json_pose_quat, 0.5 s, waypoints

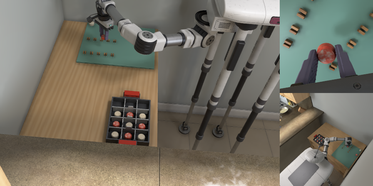R 773 -101 90, 1 0 -100, 70 -72 1, 31. Base. Camera 602 1287 1140, -4 -68 -74, -100 -3 8
{"arm": {"position": [0.773, -0.101, 0.090], "rotation": [0.000, 0.926, 0.377, 0.006], "gripper": 0.031}, "base": [0.000, 0.000, 0.000]}

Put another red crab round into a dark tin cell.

{"arm": {"position": [0.674, 0.076, 0.090], "rotation": [0.000, 0.926, 0.376, 0.001], "gripper": 0.030}}
